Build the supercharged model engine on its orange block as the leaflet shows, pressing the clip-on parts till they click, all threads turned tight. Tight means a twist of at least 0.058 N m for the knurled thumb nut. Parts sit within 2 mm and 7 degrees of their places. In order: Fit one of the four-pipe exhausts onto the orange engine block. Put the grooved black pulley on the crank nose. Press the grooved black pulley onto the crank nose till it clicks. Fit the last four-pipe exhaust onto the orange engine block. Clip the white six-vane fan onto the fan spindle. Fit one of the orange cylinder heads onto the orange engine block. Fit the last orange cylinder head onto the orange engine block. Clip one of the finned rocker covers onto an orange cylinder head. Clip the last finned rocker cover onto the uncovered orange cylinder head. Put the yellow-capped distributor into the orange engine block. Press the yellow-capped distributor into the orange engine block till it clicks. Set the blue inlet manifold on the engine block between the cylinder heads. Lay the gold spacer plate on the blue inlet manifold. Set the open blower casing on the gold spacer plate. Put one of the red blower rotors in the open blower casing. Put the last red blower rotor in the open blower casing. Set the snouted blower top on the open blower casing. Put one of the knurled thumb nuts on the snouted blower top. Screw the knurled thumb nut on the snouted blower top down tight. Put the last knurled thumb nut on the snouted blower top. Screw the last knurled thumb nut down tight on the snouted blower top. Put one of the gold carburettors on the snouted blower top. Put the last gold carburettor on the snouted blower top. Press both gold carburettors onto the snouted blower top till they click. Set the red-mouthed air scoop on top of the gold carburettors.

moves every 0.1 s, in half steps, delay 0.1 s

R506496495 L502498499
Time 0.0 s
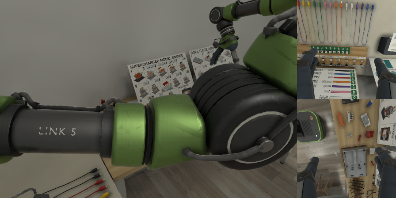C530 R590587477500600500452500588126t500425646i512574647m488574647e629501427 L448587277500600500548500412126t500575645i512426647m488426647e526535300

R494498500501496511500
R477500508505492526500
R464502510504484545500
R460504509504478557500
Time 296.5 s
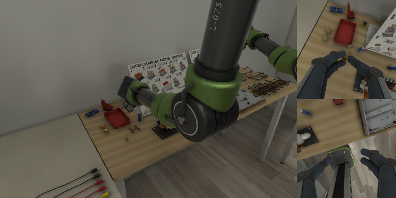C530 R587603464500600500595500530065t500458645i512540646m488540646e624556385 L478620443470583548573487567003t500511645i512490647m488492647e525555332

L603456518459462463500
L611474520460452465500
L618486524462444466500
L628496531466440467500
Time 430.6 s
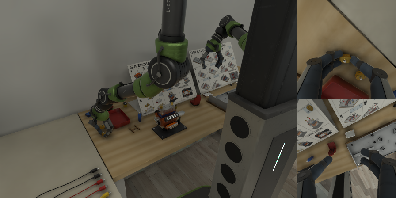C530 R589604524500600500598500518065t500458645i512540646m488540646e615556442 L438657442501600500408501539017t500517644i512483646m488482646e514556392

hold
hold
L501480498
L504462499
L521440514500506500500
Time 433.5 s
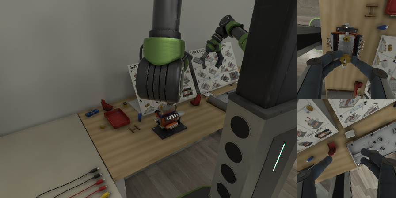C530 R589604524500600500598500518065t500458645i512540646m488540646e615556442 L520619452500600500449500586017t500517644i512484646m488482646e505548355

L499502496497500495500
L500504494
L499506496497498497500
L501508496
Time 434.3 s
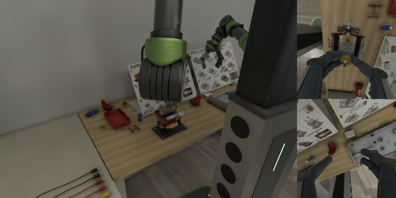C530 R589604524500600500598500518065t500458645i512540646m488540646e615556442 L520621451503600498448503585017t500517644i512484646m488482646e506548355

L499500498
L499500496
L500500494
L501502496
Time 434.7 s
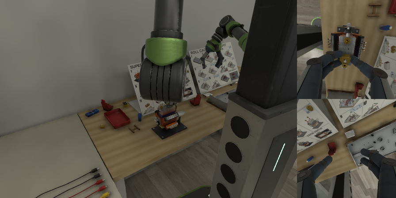C530 R589604524500600500598500518065t500458645i512540646m488540646e615556442 L520621451502600498448503585017t500517644i512484646m488482646e507548355

L503502497
L502504499
L501506498
hold
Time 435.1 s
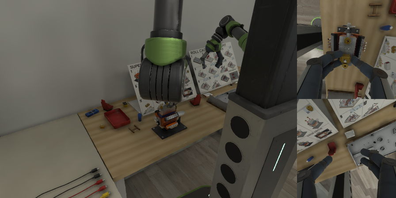C530 R589604524500600500598500518065t500458645i512540646m488540646e615556442 L520621451502600498448503585017t500517644i512484646m488482646e506548355

hold
L501502498
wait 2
Lt500495499i500505499m500505499
Lt500501500i500501500m500501500
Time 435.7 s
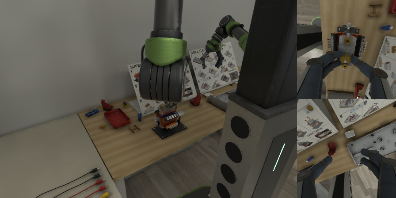C530 R589604524500600500598500518065t500458645i512540646m488540646e615555442 L520622451502600498448503585017t500517644i512484646m488482646e506548355

Lt500501500i500499500m500498500
Lt500502500i500497500m500497500
Lt500503500i500496500m500496500
hold
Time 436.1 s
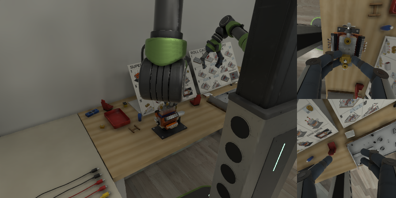C530 R589604524500600500598500518065t500458645i512540646m488540646e615556442 L520622451502600498448503585022t500519645i512481646m488480646e506548355

hold
Li500498500m500501500
Li500498500m500501500
hold
L501490498
L501472498i500501500
L502450501499492496500t500501500i500499500m500499500
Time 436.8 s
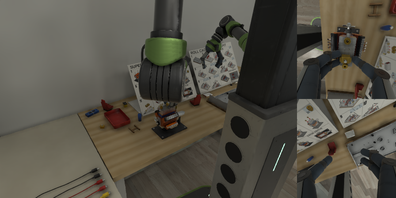C530 R589604524500600500598500518065t500458645i512540646m488540646e615556442 L520622451502600498448503585026t500522645i512478646m488479646e506548355

L503432505499480489500
L503432511500460479500t500502500
L505446518498442470500m500499500
L505464526498426464500
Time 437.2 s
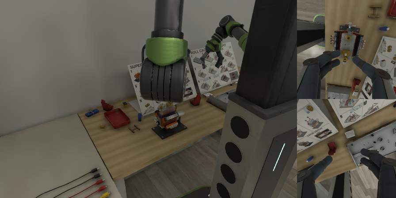C530 R589604524500600500598500518065t500458645i512540646m488540646e615555442 L520613452507600498441506581028t500523645i512478646m488478646e507548355

L503480534497418462500
L496488541497414460500
L491496545497414462500
L483498549497414462500
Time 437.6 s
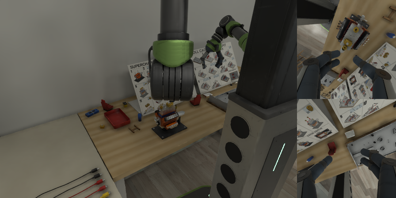C530 R589604524500600500598500518065t500458645i512540646m488540646e615556442 L521609457527596504417521551029t500524645i512477646m488477646e513550359

L476502553496412463500
L467504555496412465500
L460508557495410467500
L452510557494410469500
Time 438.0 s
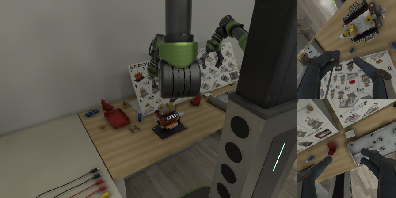C530 R589604524500600500598500518065t500458645i512540646m488540646e615556442 L518609465541589518409540509029t500524645i512477646m488477646e517553367

L444512555494410469500
L435514552494410471500
L425516549493410473500
L418520545491410474500
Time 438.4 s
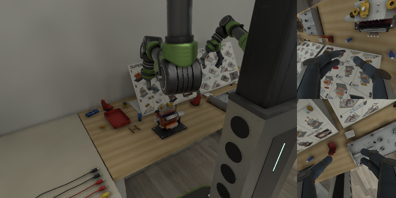C530 R589604524500600500598500518065t500458645i512540646m488540646e615556442 L510611475542583536423554466029t500524645i512477646m488477646e519554376

L411524541489408474500
L404526535486408475500
L398528528486408475500
L394530519484410477500
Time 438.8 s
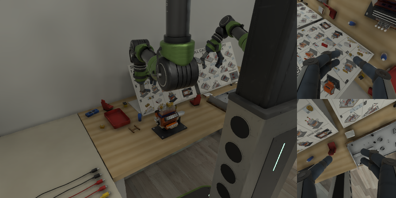C530 R589604524500600500598500518065t500458645i512540646m488540646e615556442 L497614482533580551457560433029t500524645i512477646m488477646e518555385

L391532510484410477500
L389534501482410476500
L388536492480410477500
L388536484478410477500
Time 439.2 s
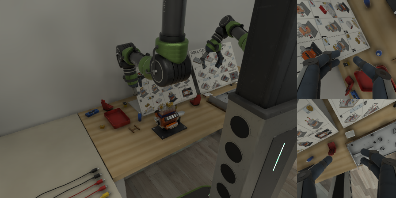C530 R589604524500600500598500518065t500458645i512540646m488540646e615556442 L478620485515581556507556417029t500524645i512477646m488477646e512555396

L388536476476410476500
L391536466476410476500
L394536456474412476500
L399534445472412475500
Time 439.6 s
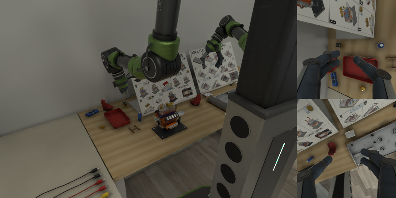C530 R589604524500600500598500518065t500458645i512540646m488540646e615556442 L463625482502586550547544423029t500524645i512477646m488477646e507555401

L403530438471414473500
L410526430469414472500
L416520425467414471500
L426512420467418470500
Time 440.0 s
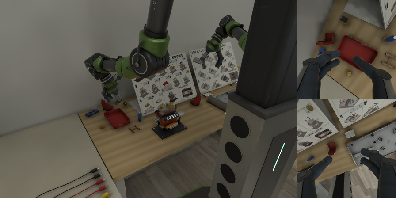C530 R589604524500600500598500518065t500458645i512540646m488540646e615556442 L447631473495593536583524449029t500524645i512477646m488477646e498553407

L432502420467422470500
L449496431474438474500
L470494454482460484500
hold
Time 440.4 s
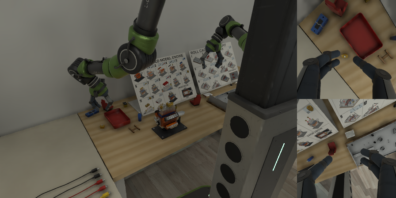C530 R589604524500600500598500518065t500458645i512540646m488540646e615556442 L436632461499598518599504485029t500524645i512477646m488477646e488550409

L496496491
hold
hold
hold
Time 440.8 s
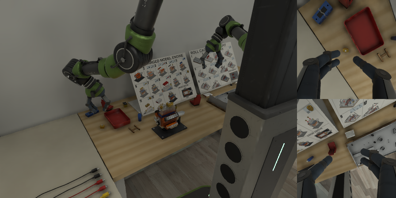C530 R589603524500600500598500518065t500458645i512540646m488540646e615556442 L434632458501599513600500494029t500524645i512477646m488477646e486549409

R501504498 L501504498
R501516498e499518502 L501518498e498516501
R501536498e499536502 L501536498e498534501
R502554499e499552502 L502552499e498550501
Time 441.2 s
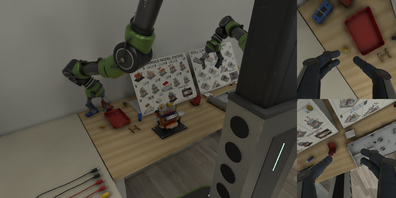C530 R589605524500600500598500518065t500458645i512540646m488540646e615556442 L434633458501599513600500494029t500524645i512477646m488477646e486549409

R502562501e499558502 L502562501e498556501
R502562501e499558502 L502560501e498558501
R502550499e499558502 L502550499e500560500
R502532499e499542502 L501532498e501542498
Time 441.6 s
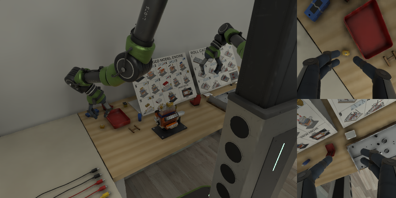C530 R589615524500600500598500518065t500458645i512540646m488540646e615566442 L434643459501599513600500494029t500524645i512477646m488477646e485559409

hold
L501504498
hold
hold
R501500498 L503500497502498501500
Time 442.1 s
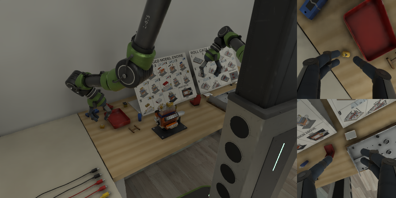C530 R589617524500600500598500518065t500458645i512540646m488540646e615569442 L434645458501599513600500494029t500524645i512477646m488477646e486563409

hold
R501500498
L503498497
hold
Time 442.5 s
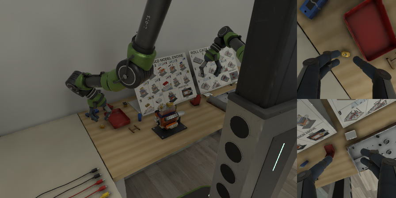C530 R589617524500600500598500518065t500458645i512540646m488540646e615569442 L434646458501599514600500495029t500524645i512477646m488477646e486563408

hold
hold
L501520496501502498500
L502540494501506498500
L502554494
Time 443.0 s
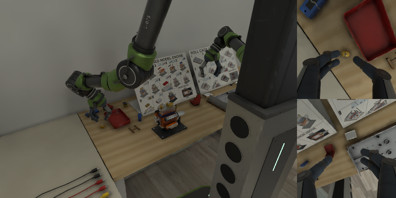C530 R589617524500600500598500518065t500458645i512540646m488540646e615569442 L434646458501599514600500494029t500524645i512477646m488477646e486563408

L501554496
L501544498
L501532498
hold
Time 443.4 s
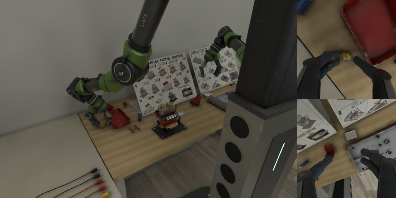C530 R589617524500600500598500518065t500458645i512540646m488540646e615569442 L434654457502599514600499492029t500524645i512477646m488477646e482561411

hold
hold
hold
hold
Lt500496500i500504500m500504500
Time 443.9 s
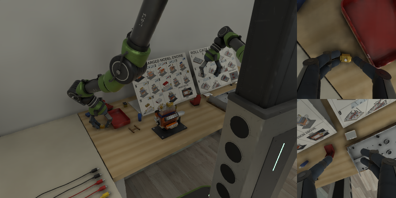C530 R589617524500600500598500518065t500458645i512540646m488540646e615569442 L434657457502599514600499492029t500524645i512477646m488477646e481560412

hold
Lm500504500
Lt500496500i500504500m500504500
Li500504500m500504500
Lt500501500i500501500m500501500
L502500499t500497499i500502499m500503499
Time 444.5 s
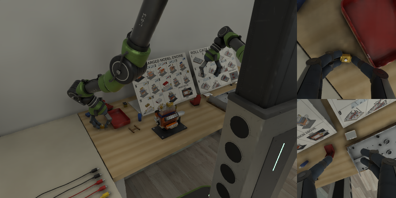C530 R589617524500600500598500518065t500458645i512540646m488540646e615569442 L434657457502599514600499492021t500520645i512482647m488482647e481560412

Lt500491497i500506498m500506498
Lt500487495i500508497m500509497
Li500508497
Li500509497m500510497
Lt500490497
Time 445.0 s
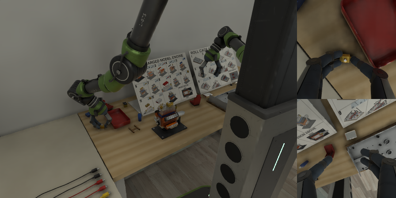C530 R589617524500600500598500518065t500458645i512540646m488540646e615569442 L434657457502599514600499492017t500517644i512483646m488482646e481560412

hold
hold
L502482499
R502504501 L504462501501504502500
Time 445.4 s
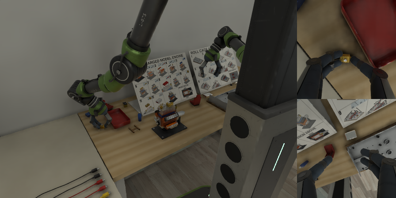C530 R589617524500600500598500518065t500458645i512540646m488540646e615569442 L434657457502599514600499492017t500517644i512483646m488483646e481560412

R507530512500494500500 L509438517506516508500
R514562525500486500500 L518424539514534515500
R522600538500476500500 L533424558523552521500
R527626543500470500500 L548430570528568527500
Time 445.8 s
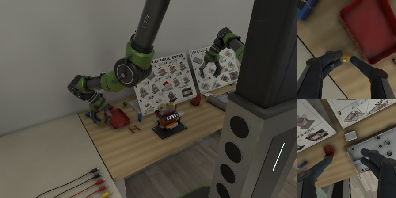C530 R589621526501600500598499521065t500458645i512540646m488540646e615569443 L435650459500599517599503486017t500517645i512483646m488483646e486563409

R529628538500468500500 L563436577529576529500
R525614528499470502500 L574440574529582529500
R517578513 L584440568529584527500
R509542505501488502500 L593442559528586527500
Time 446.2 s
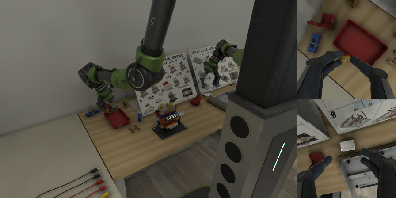C530 R593640532501600499593500536065t500458645i512540646m488540646e615568454 L443639471495595532585521452017t500517645i512483646m488483646e496566407

L600444550526586524500
L607444542524586524500
L611446533522588523500
L614448525522588523500
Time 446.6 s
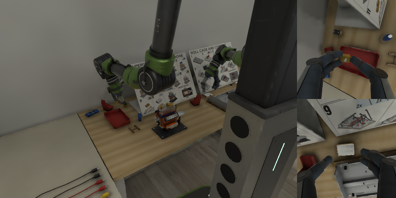C530 R594645533500600500591501541065t500458645i512540646m488540646e615567456 L458631480500589547552540424017t500517645i512483646m488483646e505568403

L616450515520590523500
L615452505519590522500
L615454492517590522500
L613458483514590523500
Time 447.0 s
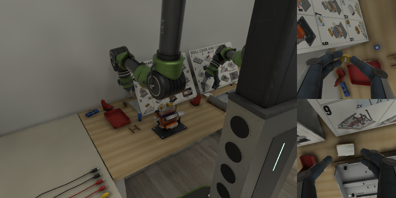C530 R594645533500600500591500541065t500458645i512540646m488540646e615567456 L476623484513584553507552415017t500517645i512483646m488483646e512569396

L610462474512590522500
L606464466510590522500
L600466458508590523500
L595470453506590523500
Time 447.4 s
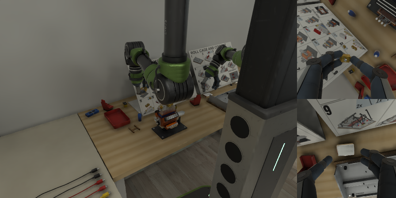C530 R594645533500600500591500541065t500458645i512540646m488540646e615567456 L493616481528583549462556427017t500517645i512483646m488483646e517569387

L586472448503590524500
L578476441503590526500
L568480439502590528500
L558484436500588527500
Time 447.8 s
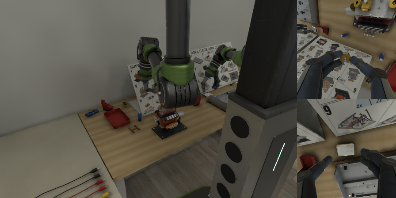C530 R594645533500600500591501541065t500458645i512540646m488540646e615567457 L507612473537586535426550456017t500517645i512483646m488483646e518568378

L550486436498588529500
L541488437497588530500
L531490438497588532500
L521494442497588532500
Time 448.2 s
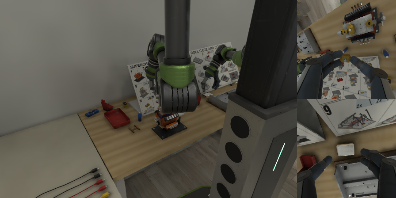C530 R594645533500600500591501541065t500458645i512540646m488540646e615567457 L516610463535592517407537496017t500517645i512483646m488483646e517567370

L514498446496586534500
L506500450496586536500
L500504456495584538500
L495510461495584540500
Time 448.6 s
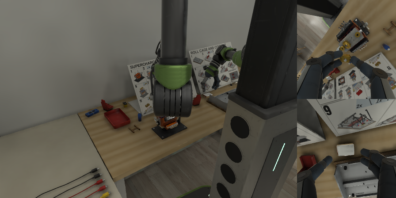C530 R594645533500600500591501541065t500458645i512540646m488540646e615567457 L518610455522598501410520539017t500517644i512483646m488483646e512565362

L492518471495582540500
L490526478495580540500
L492538485495562532500
L494546492498542522500
